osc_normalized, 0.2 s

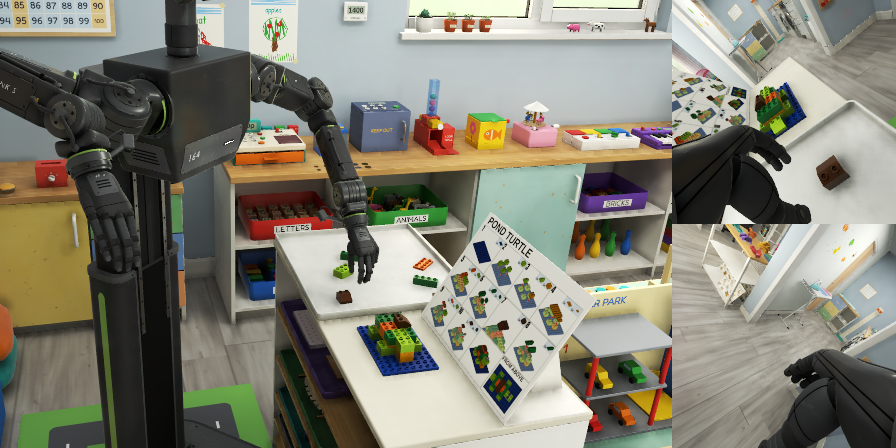R 277 -441 421, -1 0 -100, 92 -39 -1, 81, tips 13 -10 103, 18 89 104, 3 90 105, -11 90 102, -24 88 86. L 328 306 69, -1 -1 -100, -80 60 0, 46, tips 13 -10 105, 20 -68 106, 5 -68 105, -8 -34 55, -18 -32 50. Base. Camera 1008 -1177 910, -41 82 -40, 88 47 5

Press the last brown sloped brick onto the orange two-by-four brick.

[-0.002, 0.000, 0.000, 0.000, 0.000, 0.000, -1.00, 0.000, 0.000, 0.000, 0.000, 0.000, 0.000, 0.000, 0.000, 0.000, 0.000, 0.000, 0.000, 0.000, 0.000, 0.000, -0.018, -0.016, 0.006, -0.015, 0.012, 0.218, -0.13, 0.000, 0.000, 0.000, 0.000, 0.000, 0.000, 0.000, 0.000, 0.000, 0.000, 0.000, 0.000, 0.000, 0.000, 0.000, 0.000, 0.000, 0.000]
